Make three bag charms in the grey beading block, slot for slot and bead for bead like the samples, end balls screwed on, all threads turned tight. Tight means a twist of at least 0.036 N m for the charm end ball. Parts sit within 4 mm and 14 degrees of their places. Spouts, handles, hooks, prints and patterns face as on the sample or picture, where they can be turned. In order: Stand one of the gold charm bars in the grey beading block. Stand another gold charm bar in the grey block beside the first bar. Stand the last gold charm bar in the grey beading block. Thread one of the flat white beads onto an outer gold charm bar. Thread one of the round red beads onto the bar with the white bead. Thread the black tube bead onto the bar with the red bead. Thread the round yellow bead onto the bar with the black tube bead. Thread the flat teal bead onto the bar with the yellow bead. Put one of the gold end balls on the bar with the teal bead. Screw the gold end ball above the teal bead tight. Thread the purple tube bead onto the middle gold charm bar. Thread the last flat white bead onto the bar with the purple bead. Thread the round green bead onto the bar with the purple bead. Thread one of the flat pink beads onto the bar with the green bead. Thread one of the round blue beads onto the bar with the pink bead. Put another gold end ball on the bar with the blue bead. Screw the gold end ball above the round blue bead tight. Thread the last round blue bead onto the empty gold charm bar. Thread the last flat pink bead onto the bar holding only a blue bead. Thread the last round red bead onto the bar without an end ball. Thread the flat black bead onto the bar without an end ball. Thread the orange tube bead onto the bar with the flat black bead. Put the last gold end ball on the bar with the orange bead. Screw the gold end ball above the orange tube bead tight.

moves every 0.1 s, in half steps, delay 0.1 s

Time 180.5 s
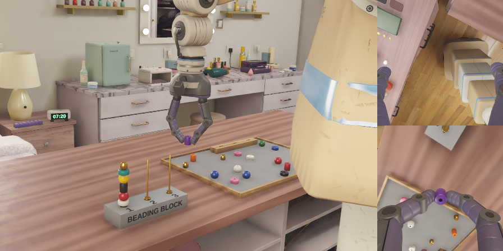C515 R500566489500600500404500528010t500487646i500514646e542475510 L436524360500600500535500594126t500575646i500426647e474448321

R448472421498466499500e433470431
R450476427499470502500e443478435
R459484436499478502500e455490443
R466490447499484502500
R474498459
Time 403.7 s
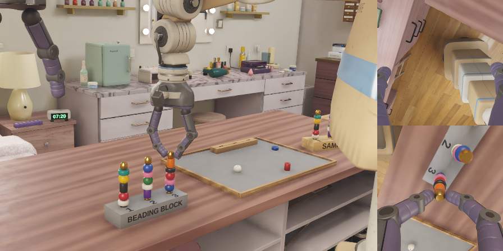C515 R494570474500600500407500536016t500483646i500516646e537481499 L453524376500600500535500594126t500575646i500426647e490447337

hold
Rt500499500i500502500
R504498499500488500500t500499500
R504498499500464500500e496490492
R503498499500438500500
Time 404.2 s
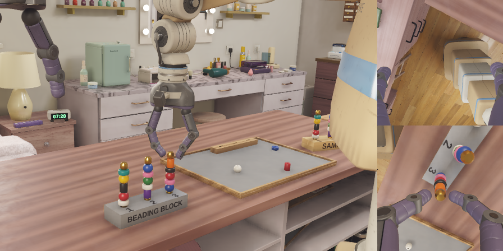C515 R494570474500600500404500530022t500480646i500519647e537481499 L453524376500600500535500594126t500575646i500426647e490447337

R502496501500414500500
R504496501500400500500
R504498501500396500500e497476490
R504498501500396500500
R503496499500394500500
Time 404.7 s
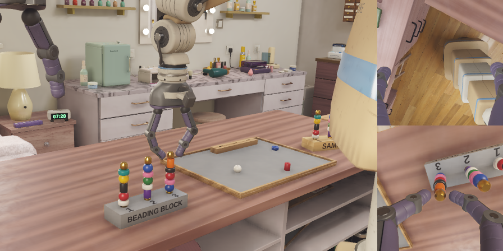C515 R494570474500600500420500440022t500480646i500519647e537474497 L453524376500600500535500594126t500575646i500426647e490447337

R504498499500396500500
R504498501500394500500
R504498501500394500500
R504496499500392500500e498500495
R504496501500396500500
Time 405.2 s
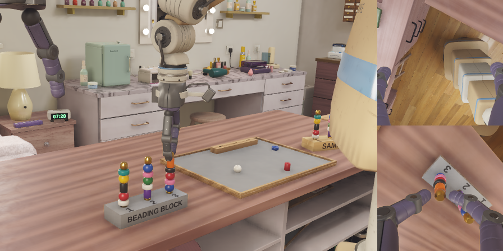C515 R494570474500600500495500400022t500480646i500519647e536471495 L453524376500600500535500594126t500575646i500426647e490447337

R504498501500396500500e499502497
R502498501500394500500e499504497
R504498499500394500500e498510499
R504498499500396500500
R504498501500394500500e498502495
